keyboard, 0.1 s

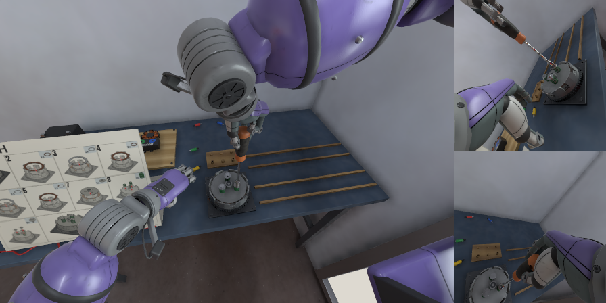R 32 267 283, 0 100 1, 55 0 83, 23, tips 15 29 123, 24 67 125, 6 66 125, -10 43 56. L -135 443 250, -8 91 41, -58 29 -76, 70, tips 15 -4 125, 21 -89 125, 4 -89 125, -12 -90 122. Base. Camera 538, 0 74 68, 100 0 0

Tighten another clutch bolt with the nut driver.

R> e10 x15 thumb 0 -4 2 index 1 3 1 middle 0 4 2
